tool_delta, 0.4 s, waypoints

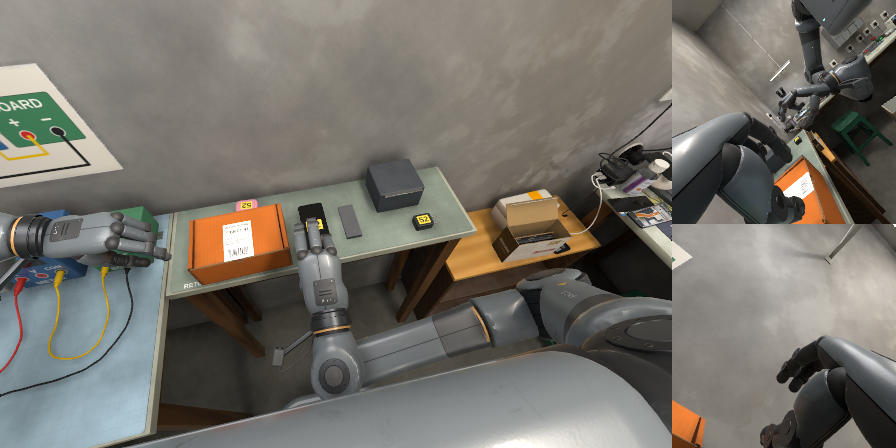R -52 458 275, -17 42 89, -6 -91 42, 50, tips 17 13 124, 27 80 125, 6 80 125, -13 40 66. L -321 446 241, 48 86 17, -85 50 -13, 24, tips 16 -18 123, 26 -74 125, 6 -44 75, -13 -40 67. Base. Head -12 55. Camera 620, 0 82 57, 100 0 0

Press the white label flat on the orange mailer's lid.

done
